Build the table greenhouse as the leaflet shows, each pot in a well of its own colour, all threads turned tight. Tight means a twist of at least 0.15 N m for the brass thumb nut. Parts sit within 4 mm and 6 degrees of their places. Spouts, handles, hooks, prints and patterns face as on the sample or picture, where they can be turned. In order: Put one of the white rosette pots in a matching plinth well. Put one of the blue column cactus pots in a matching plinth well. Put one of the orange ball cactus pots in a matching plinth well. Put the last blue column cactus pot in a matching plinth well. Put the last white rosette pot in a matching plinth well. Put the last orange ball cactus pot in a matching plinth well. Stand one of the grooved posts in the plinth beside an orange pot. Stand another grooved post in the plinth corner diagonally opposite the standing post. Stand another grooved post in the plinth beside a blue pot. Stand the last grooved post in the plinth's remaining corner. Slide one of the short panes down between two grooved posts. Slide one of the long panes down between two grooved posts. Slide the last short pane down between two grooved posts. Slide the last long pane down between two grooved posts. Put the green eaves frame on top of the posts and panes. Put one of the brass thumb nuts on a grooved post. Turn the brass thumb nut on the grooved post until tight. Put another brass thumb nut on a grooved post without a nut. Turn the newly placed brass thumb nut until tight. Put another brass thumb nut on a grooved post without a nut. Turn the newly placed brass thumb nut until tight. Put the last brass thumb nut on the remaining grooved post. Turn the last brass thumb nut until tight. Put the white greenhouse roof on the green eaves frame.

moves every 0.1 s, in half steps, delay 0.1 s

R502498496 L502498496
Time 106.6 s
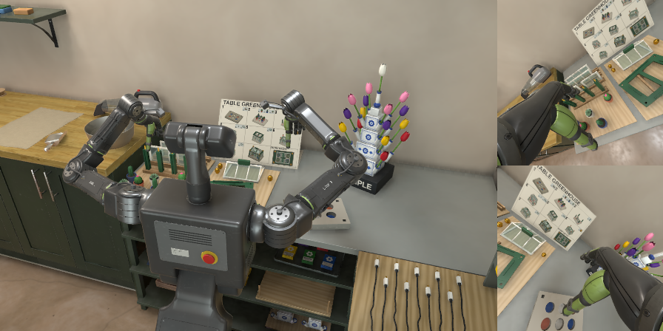C532 R538689595500600499524501597096t515488623i521606624m504606625r487607622l472604602e576674518 L405695602499600499477499403096t515512623i521394624m504394625r487393622l472396602e353694542

R507500488
R517504475
R530508454
R542512437
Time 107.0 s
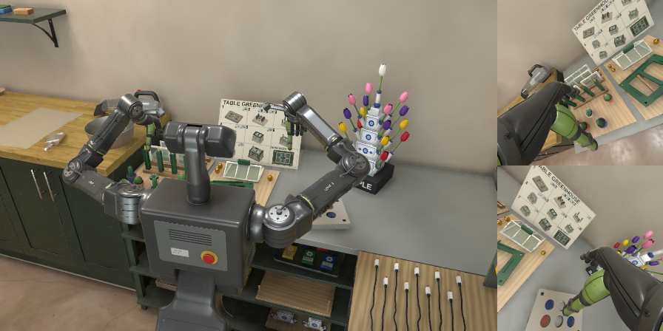C532 R541690592500600499524501597096t515488623i521606624m504606625r487607622l472604602e578674517 L405695602499600499477499403096t515512623i521394624m504394625r487393622l472396602e353694542

R550514423
R556516415
R560518410
R558518410
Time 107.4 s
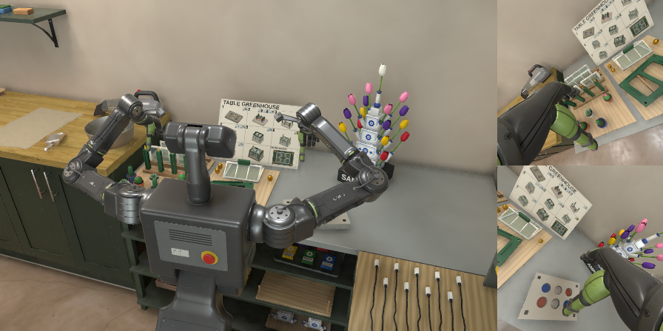C532 R553694573500600500524500597096t515488623i521606624m504606625r487607622l472604602e591680497 L405695601499600499477499403096t515512623i521394624m504394625r487393622l472396602e353694542

R557518411
R557518411
R560518410
R557518411
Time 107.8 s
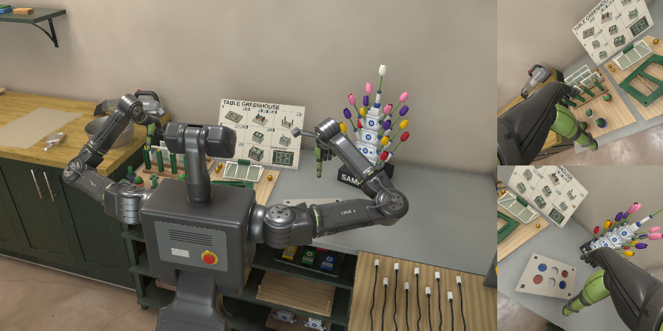C532 R566698554500600500524500597096t515488623i521606624m504606625r487607622l472604602e598684473 L405695601499600499477499403096t515512623i521394624m504394625r487393622l472396602e353694542

R557518413
R557518411
R555518417
R550516423
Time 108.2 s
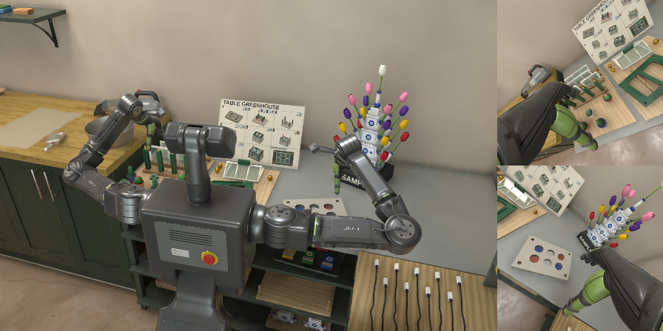C532 R576702537500600500524500597096t515488623i521606624m504606625r487607622l472604602e597685453 L405695601499600499477499403096t515512623i521394624m504394625r487393622l472396602e353694542

R540512437 L498498499
R531510452
R518506473e488508467
hold
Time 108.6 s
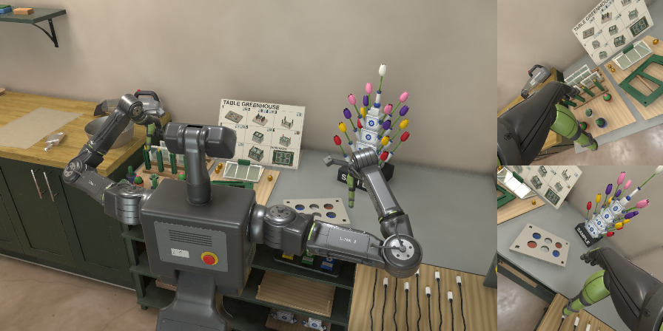C532 R584705525500600500524500597096t515488623i521606624m504606625r487607622l472604602e592685433 L405695601499600499477499403096t515512623i521394624m504394625r487393622l472396602e353694542

R500498500
hold
hold
hold
hold
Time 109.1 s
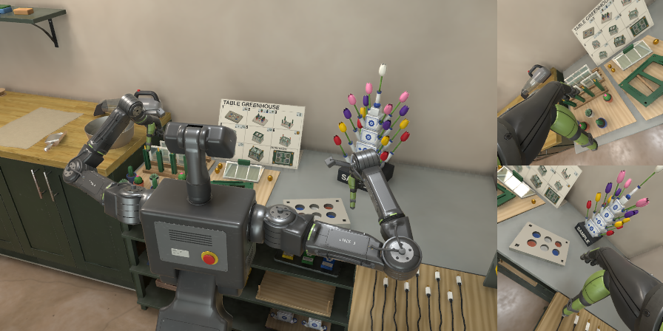C532 R585705524500600500524501597096t515488623i521606624m504606625r487607622l472604602e591686432 L405695601499600499477499403096t515512623i521394624m504394625r487393622l472396602e353694542

R499496497
hold
R500498500
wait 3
Lr500503501
Li501500500m501500500r500525500l501510505
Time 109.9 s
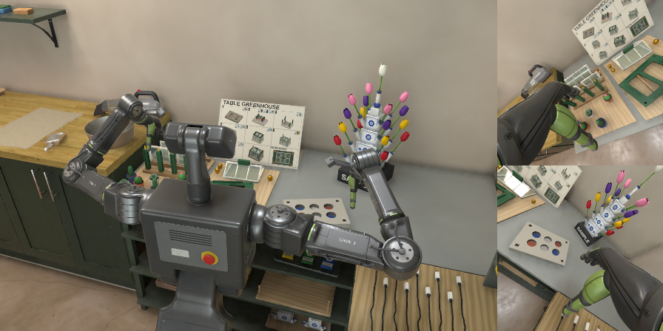C532 R585705524500600500524501597096t515488623i521606624m504606625r487607622l472604602e591686432 L405695601499600499477499403096t515512623i521394624m504394625r487393622l472396602e353694542

Li502500500m502500500r501555484l504540505
Li502500500r502558458l507562483
Lr502537446l506551456
Lr501512463l503523457
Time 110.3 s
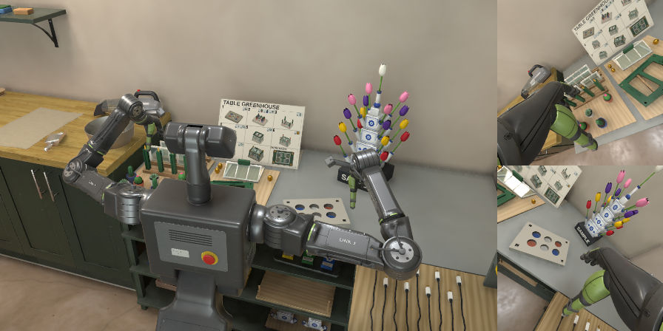C532 R585705524500600500524501597096t515488623i521606624m504606625r487607622l472604602e591686432 L405695601499600499477499403096t515512623i523395624m506394625r489456592l477451597e353694542

Lr501501485l500502475
Ll500499494
Lr500500499l501500498 B501499498
Lr500500499l501500498 B506495489
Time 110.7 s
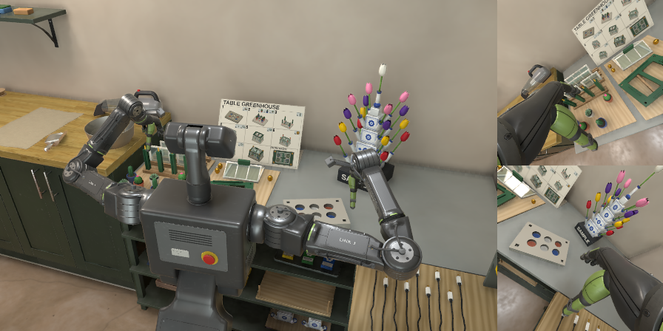C532 R585705524500600500524501597096t515488623i521606624m504606625r487607622l472604602e591686432 L405695601499600499477499403096t515512623i523394624m506394625r490460567l478461562e353694543

B514487474
B523479457
B530472443
B533468436
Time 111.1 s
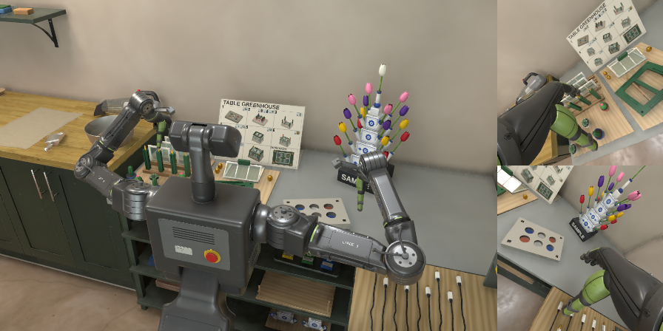C532 R596704517500600500533500594096t515488623i521606624m504606625r487607622l472604602e596686424 L425695611500600500468500405096t515512623i523394624m506394625r490460566l479461560e373694562

B534466434
B532468438
B527474448
B520482462
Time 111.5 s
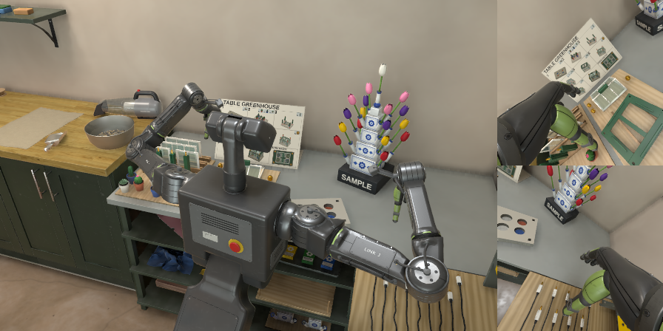C532 R623705502499600499550501587096t515488623i521606624m504606625r487607622l472604602e602686410 L472695626499600499450499413096t515512623i523394624m506394625r490460566l479461560e407694586

B511490478
hold
hold
hold
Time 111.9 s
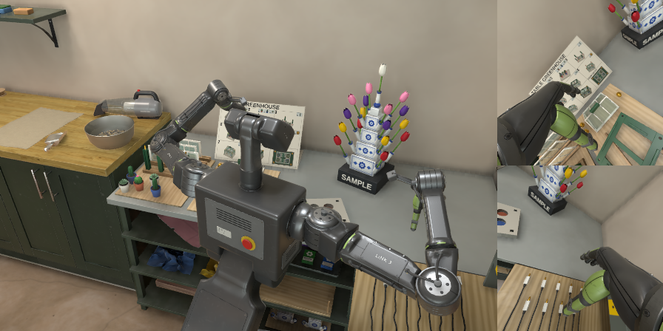C532 R629705496499600500555501584096t515488623i521606624m504606625r487607622l472604602e603686407 L485695629499600499446499416096t515512623i523394624m506394625r490460566l479461560e415694590

hold
hold
hold
hold
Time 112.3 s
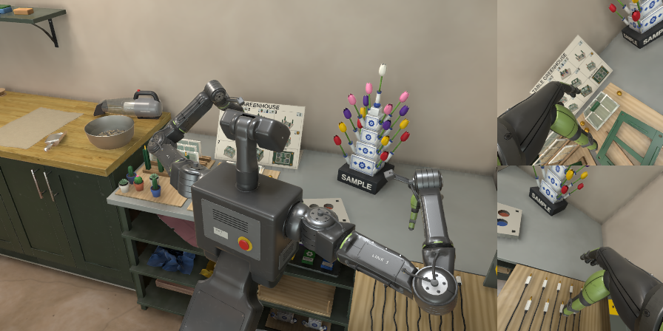C532 R628705496499600500555501584096t515488623i521606624m504606625r487607622l472604602e603686407 L484695628499600500446499416096t515512623i523394624m506394625r490460566l479461560e415694590

hold
hold
L480504500t500489501i500515501m500512500
L461510501
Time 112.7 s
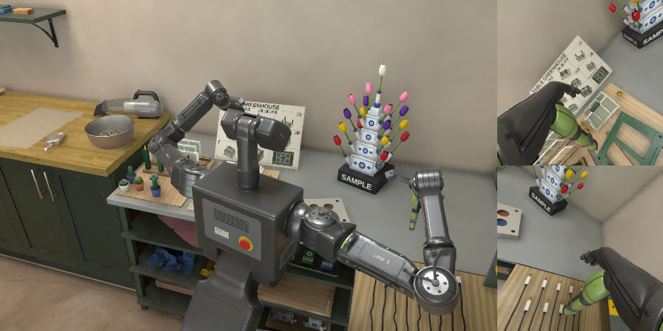C532 R628705496499600500555501584096t515488623i521606624m504606625r487607622l472604602e603686407 L484695628499600500446499416096t515512623i523394624m506394625r490460566l479461560e415694590

L436518501t500486501i500512500m500512500
L419524502500498500500t500488500i501510500m500512500
L403528502t500489500i501505500m500512500
L397528502501498498500t500496500i500505500m500505500
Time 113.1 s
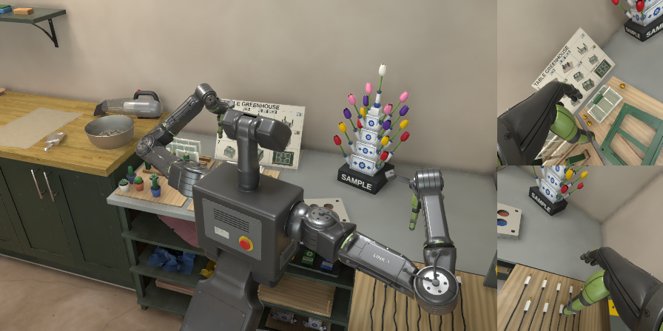C532 R628705496499600500555501584096t515488623i521606624m504606625r487607622l472604602e603686407 L469700629499600499446499416067t515494625i524414626m506412625r490460566l479461560e397691577

L395528501i499500500
L395530501500498500500t500490500i499506500m500504499r500500499l500499498e436418390
L397530502t500497500i500502500m500502500r500499500l500500499
L398530504503498499500t501487499i500507500m500507499r500500499l500500499
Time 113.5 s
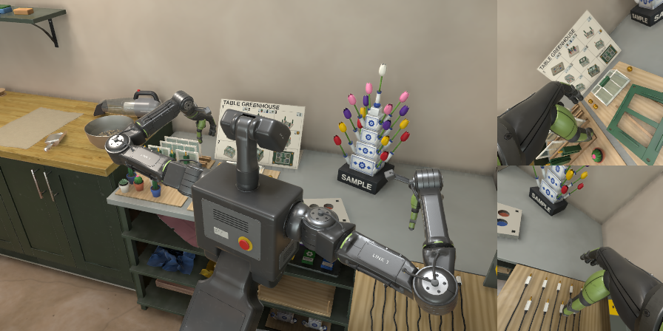C532 R627705496500600500555500584096t515488623i521606624m504606625r487607622l472604602e603686407 L449706629499600499447499415059t515490625i523417626m506416625r490460566l479461560e384678559

L395530506t500503500i501499500m500499501r500500501
L396530504500498500500m500499500
L398530504500496500500l500500501
L398532504
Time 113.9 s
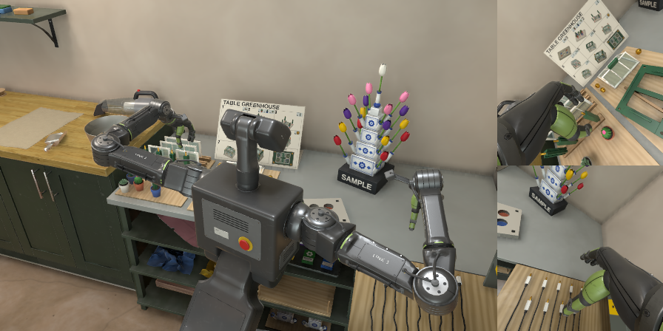C532 R628705496500600500555500584096t515488623i521606624m504606625r487607622l472604602e603686407 L424714629500600500449500414054t515488625i524419626m506418625r490460566l479461559e379670541

L398538504i500499500
L403544504499498502500
L412556504
L422568504500498500500
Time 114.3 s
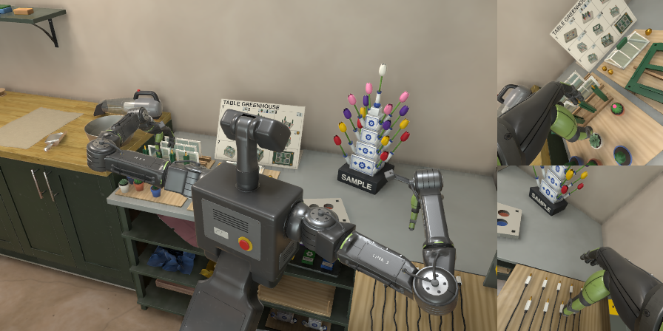C532 R627705496500600500555500584096t515488623i521606624m504606625r487607622l472604602e603686407 L402722630500600500450500413057t515489625i524418625m506418625r490460567l479461560e377673536

L444578504
L465580505
L485566505
L497546503
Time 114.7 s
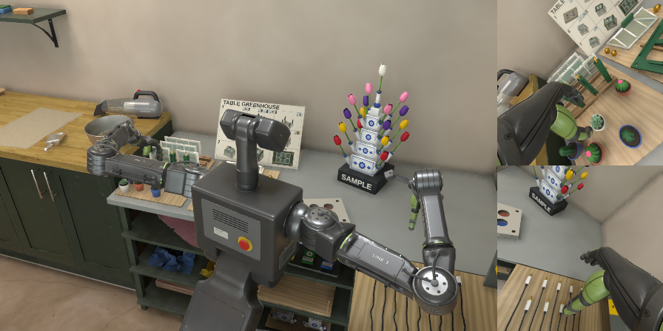C532 R627705496500600500555500584096t515488623i521606624m504606625r487607622l472604602e603686407 L391739630501600500451500413057t515489625i524418625m506418625r490460567l479461560e377677538

L502524501
L503506499
hold
hold
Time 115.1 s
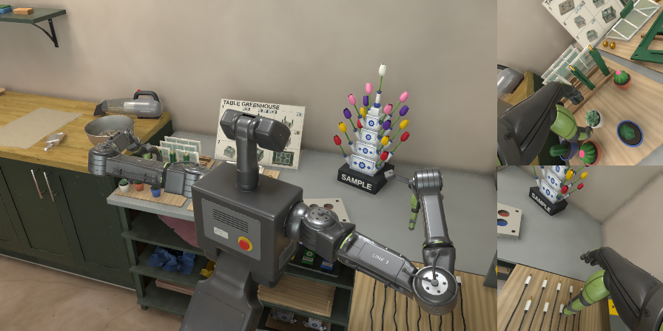C532 R627705496500600500555500584096t515488623i521606624m504606625r487607622l472604602e603686407 L390744630501600500451500413057t515489625i524418625m506418625r490460567l479461560e377678538

hold
hold
L504498502
hold
L504498502
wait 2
L502512501
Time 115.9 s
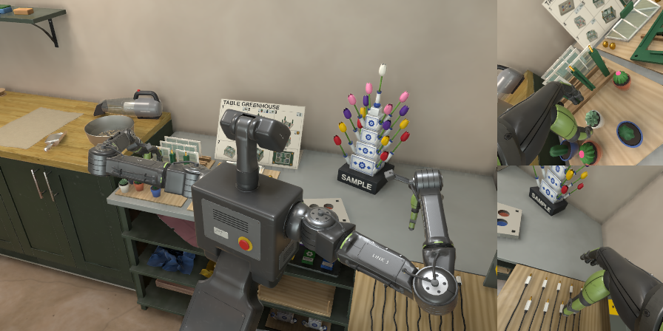C532 R627705496500600500555500584096t515488623i521606624m504606625r487607622l472604602e603686407 L391744630500600500451500413057t515489625i524418625m506418625r490460567l479461560e377678538

L501526498
L500538496499500502500
L500542496
L501540498
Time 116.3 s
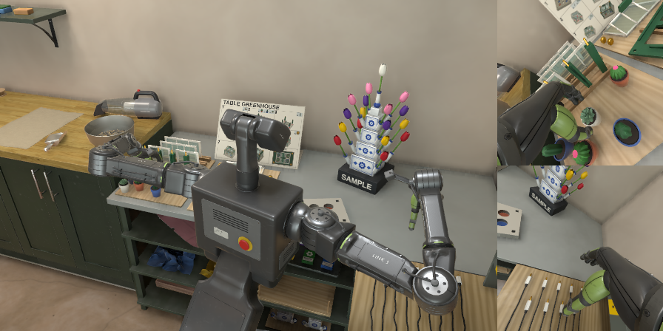C532 R627705496500600500555500584096t515488623i521606624m504606625r487607622l472604602e603686407 L390751629500600500451500413057t515489625i524418625m506418625r490460567l479461560e377679539

L502530501
L502516501
L502504501
hold
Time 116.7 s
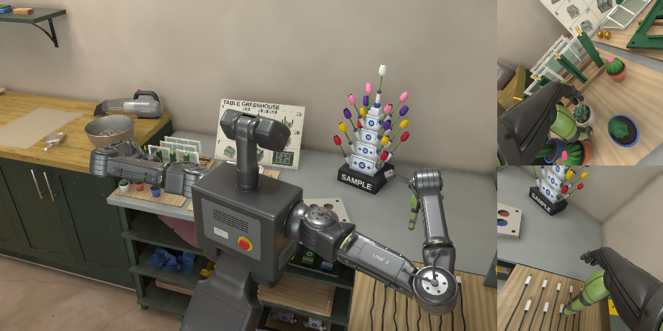C532 R627705496500600500555500584096t515488623i521606624m504606625r487607622l472604602e603686407 L390756629500600500451500413057t515489625i524418625m506418625r490460567l479461560e377681540

hold
Lt500495500i500505500m500505500
hold
Lt500495500i500505500m500505500
Lt500496500i500505500m500505500
Lt500496500i500505500m500504500
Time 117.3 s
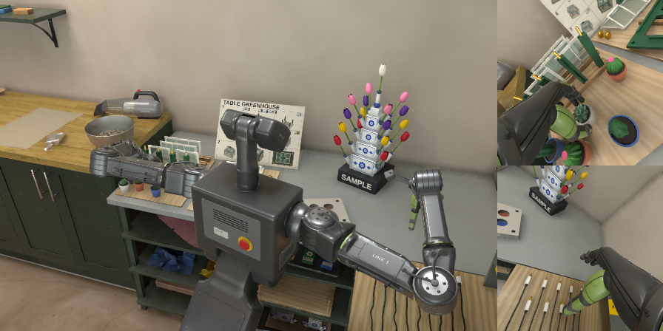C532 R627705496500600500555500584096t515488623i521606624m504606625r487607622l472604602e603686407 L390756629500600500451500413047t515485625i524422626m506423625r490460567l479461560e377681540

Lt500496500i500506500m500505500
Lt500500499i500506500m500505500
Lt500497500i499502500m500501500r500500499
Lt500490498i499502499m500502499r500500498l500500498
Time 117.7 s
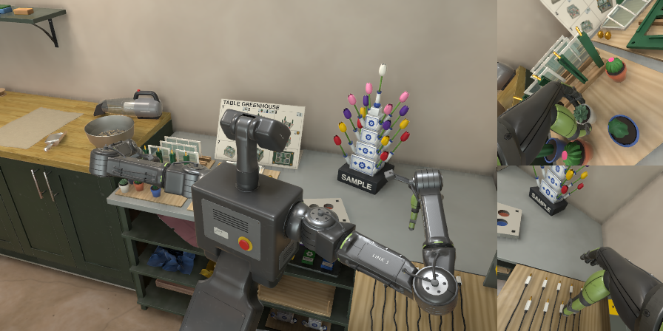C532 R627705496500600500555500584096t515488623i521606624m504606625r487607622l472604602e603686407 L390756629500600500451500413041t515484624i524429626m506428625r490460567l479461560e377680540

Lt501483497i499504498m500503498r500500497l501500497
L502488501t501484497i499506498m500505498r500500497
L502466501i499508498m500507498r500500497l501499497
L502442501r500500497
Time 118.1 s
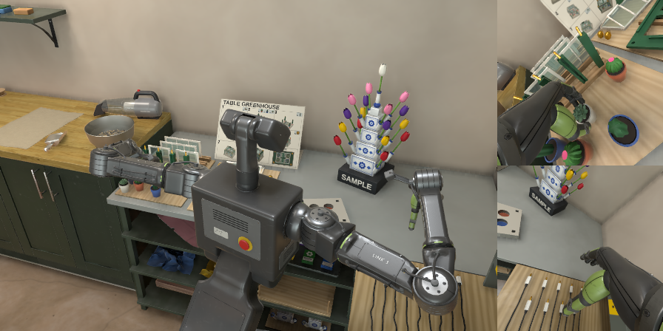C532 R627705496500600500555500584096t515488623i521606624m504606625r487607622l472604602e603686407 L390755629500600500451500413039t515480624i524427625m506426625r490460564l479461557e377680540

L503422499i499508499r500500497l500500498
L503406499r500500497l500500498
L502394501
L506392501r500499497l500499498
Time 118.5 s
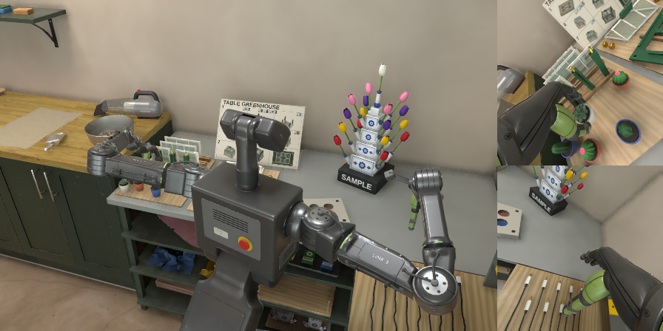C532 R627705496500600500555500584096t515488623i521606624m504606625r487607622l472604602e603686407 L390737629500600500451500413039t515480624i524427625m506427625r490460560l479460554e377675536

L516394504
L537408516
L566430528r499499499l500499498
L589456536
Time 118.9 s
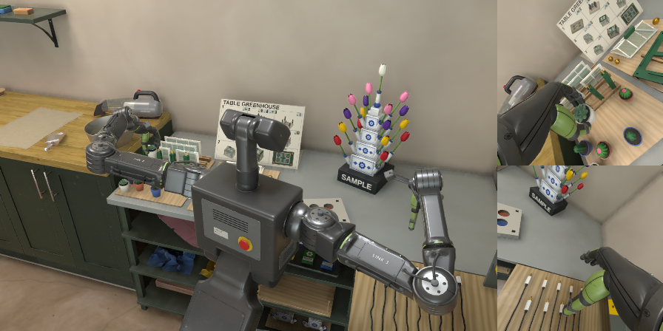C532 R627705496500600500555500584096t515488623i521606624m504606625r487607622l472604602e603686407 L395716632499600500451500413039t515481624i524427625m506427625r490459557l479459552e378672539

L599478538
L602494537r500499499
L603502533
L607508530501500498500
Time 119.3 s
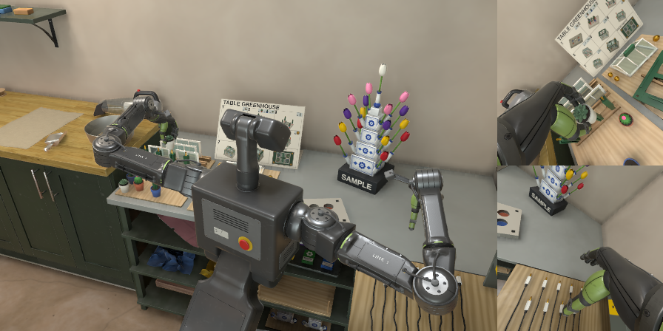C532 R628705496500600500555500584096t515488623i521606624m504606625r487607622l472604602e603686407 L417712639499600500451499413039t515481624i524427625m506427625r490458556l478459551e381674551

L606512528
L605514523
L605514519
L606514512
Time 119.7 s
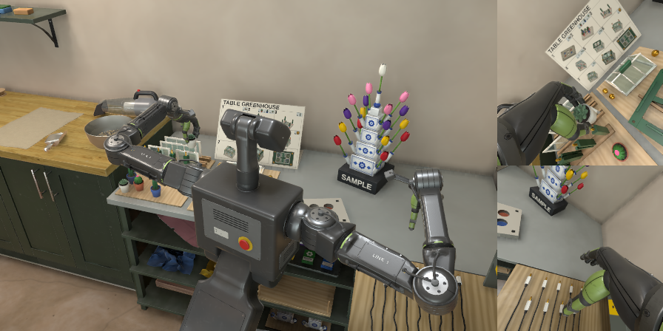C532 R628705496500600500555500584096t515488623i521606624m504606625r487607622l472604602e603686407 L439715645500600500451500413039t515481624i524427625m506427625r490458556l478459551e387683565

L607514509
L608514502
L606514497
L605514493
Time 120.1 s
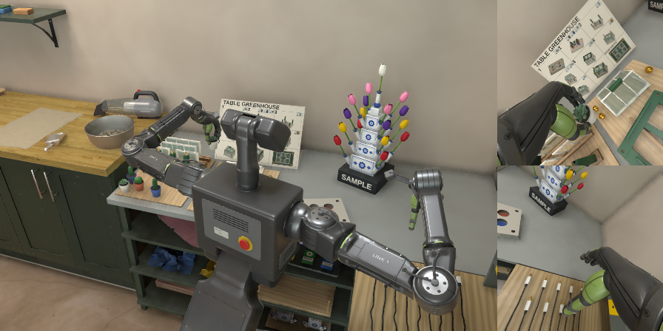C532 R628705496500600500555501584096t515488623i521606624m504606625r487607622l472604602e603686407 L463719646500600500451500413039t515481624i524427625m506427625r490458556l478459551e399695578

L606516486e562532548
L604516479e566524545
L602516474
L600516469
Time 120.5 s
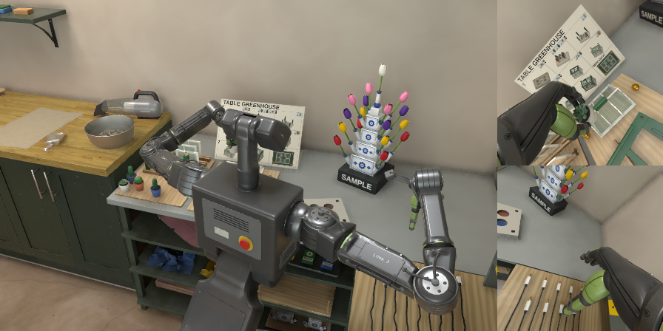C532 R628705496500600500555501584096t515488623i521606624m504606625r487607622l472604602e603686407 L483722644500600500451500413039t515481624i524427625m506427625r490458556l478459551e409700586

L599516462
L597516456
L593516450
L589514444
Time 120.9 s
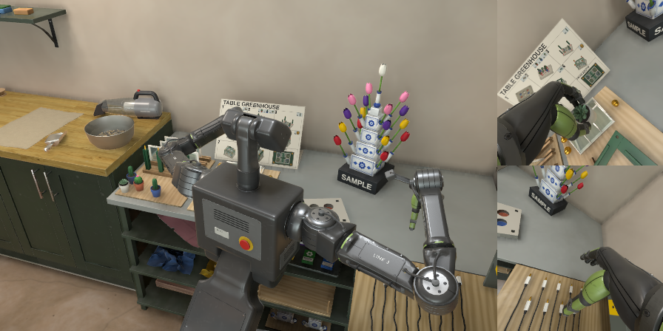C532 R628705496499600500555501584096t515488623i521606624m504606625r487607622l472604602e603686407 L504726636500600500451500413039t515480624i524427625m506427625r490458556l478459551e424705593

L584514440
L585514434
L582516430e574512510
L574516427498500499500
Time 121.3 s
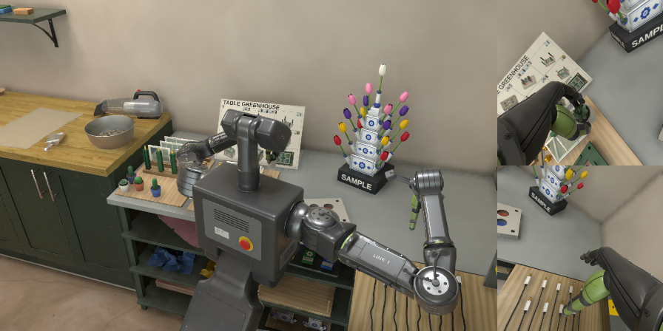C532 R628705496499600500555501584096t515488623i521606624m504606625r487607622l472604602e603686407 L524730623500600501451501413039t515480624i524427625m506427625r490458556l478459551e441710596

L571514424
L569512421
L565512419
L563514414500500500500
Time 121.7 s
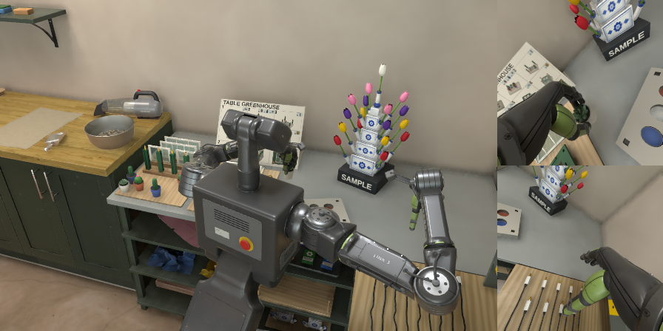C532 R628705496499600500555501584096t515488623i521606624m504606625r487607622l472604602e603686407 L542734605500600500451500413039t515480624i524427625m506427625r490458556l478459551e462714596

L558514414
L555514412
L554516410e577494478
L550518413t500486498i500508499r500499499e566468489
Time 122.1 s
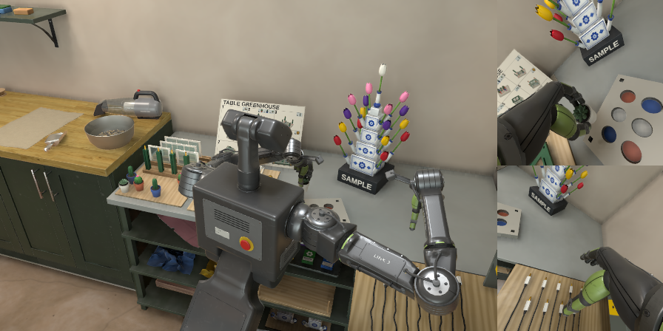C532 R628705496499600500555501584096t515488623i521606624m504606625r487607622l472604602e603686407 L555737586500600500451500413039t515480624i524427625m506427625r490458556l478459551e479716591

L543520418e563454490
L532524435e550460491
L520524454e534472493
L509518473e519484495
